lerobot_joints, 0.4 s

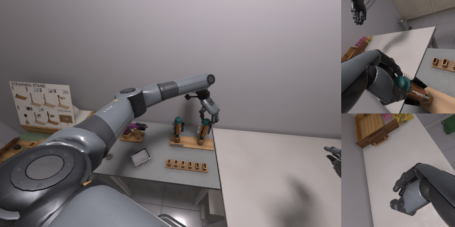R joints 4 43 0 123 22 -89 145, 576 -396 341, 79 31 -54, -8 -81 -58, 17, tips 17 30 124, 25 64 124, 6 63 124, -13 40 66. L joints 67 34 -58 63 108 -77 -72, 628 59 242, 0 0 -100, 29 96 0, 29, tips 18 -23 123, 25 -68 124, 6 -69 124, -13 -42 57. Torso joints 799. Base. Camera 124 36 757, 64 32 -70, 44 -90 0
{"right_j1.pos": 3.7, "right_j2.pos": 43.3, "right_j3.pos": 0.5, "right_j4.pos": 122.8, "right_j5.pos": 22.3, "right_j6.pos": -88.7, "right_j7.pos": 144.9, "right_grip.pos": 18, "right_thumb_x.pos": 16.6, "right_thumb_y.pos": 29.8, "right_thumb_z.pos": 123.8, "right_index_x.pos": 25.0, "right_index_y.pos": 63.9, "right_index_z.pos": 124.3, "right_middle_x.pos": 5.6, "right_middle_y.pos": 63.2, "right_middle_z.pos": 124.4, "right_ring_x.pos": -13.1, "right_ring_y.pos": 40.1, "right_ring_z.pos": 66.4, "left_j1.pos": 67.5, "left_j2.pos": 34.2, "left_j3.pos": -58.4, "left_j4.pos": 63.1, "left_j5.pos": 108.0, "left_j6.pos": -76.9, "left_j7.pos": -72.4, "left_grip.pos": 30, "left_thumb_x.pos": 18.1, "left_thumb_y.pos": -23.2, "left_thumb_z.pos": 123.3, "left_index_x.pos": 25.4, "left_index_y.pos": -68.1, "left_index_z.pos": 124.3, "left_middle_x.pos": 5.6, "left_middle_y.pos": -69.0, "left_middle_z.pos": 124.5, "left_ring_x.pos": -13.4, "left_ring_y.pos": -41.6, "left_ring_z.pos": 57.3, "t1.pos": 798.9, "forward.pos": 0.0, "left.pos": 0.0, "turn_left.pos": 0.0}

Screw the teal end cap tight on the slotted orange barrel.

{"right_j1.pos": 3.8, "right_j2.pos": 43.3, "right_j3.pos": 0.5, "right_j4.pos": 122.7, "right_j5.pos": 22.3, "right_j6.pos": -88.6, "right_j7.pos": 144.8, "right_grip.pos": 18, "right_thumb_x.pos": 17.3, "right_thumb_y.pos": 30.1, "right_thumb_z.pos": 123.8, "right_index_x.pos": 24.9, "right_index_y.pos": 63.9, "right_index_z.pos": 124.3, "right_middle_x.pos": 5.6, "right_middle_y.pos": 63.1, "right_middle_z.pos": 124.4, "right_ring_x.pos": -13.2, "right_ring_y.pos": 39.9, "right_ring_z.pos": 66.1, "left_j1.pos": 68.6, "left_j2.pos": 31.9, "left_j3.pos": -58.1, "left_j4.pos": 59.2, "left_j5.pos": 108.3, "left_j6.pos": -80.2, "left_j7.pos": -76.9, "left_grip.pos": 36, "left_thumb_x.pos": 17.4, "left_thumb_y.pos": -19.8, "left_thumb_z.pos": 123.5, "left_index_x.pos": 25.6, "left_index_y.pos": -71.6, "left_index_z.pos": 124.5, "left_middle_x.pos": 5.6, "left_middle_y.pos": -72.3, "left_middle_z.pos": 124.6, "left_ring_x.pos": -13.2, "left_ring_y.pos": -41.1, "left_ring_z.pos": 57.7, "t1.pos": 799.0, "forward.pos": 0.1, "left.pos": 0.0, "turn_left.pos": 0.0}
